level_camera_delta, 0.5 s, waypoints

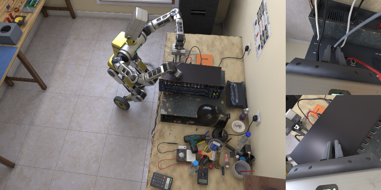R 188 1519 1105, 49 80 35, 60 -1 -80, 11. L 185 1637 1290, -11 77 -63, 98 -1 -18, 17. Base. Camera 2587, -5 85 52, 100 6 0

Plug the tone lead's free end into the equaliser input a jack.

R501517500499500504501 L496523470501501501484 B500500500
